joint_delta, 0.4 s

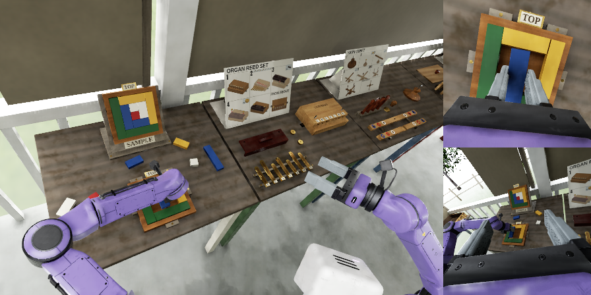R joints 142 80 88 127 104 55 11, 413 -152 470, 63 73 -26, 69 -68 -24, 94. L joints 107 58 70 118 45 97 60, 508 250 75, 32 17 -93, 48 -88 0, 32. Torso joints 676. Base. Camera 47 239 1003, 59 -19 -78, -2 -97 22

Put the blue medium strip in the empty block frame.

R501500500500499501501500 L492552481518489462467468
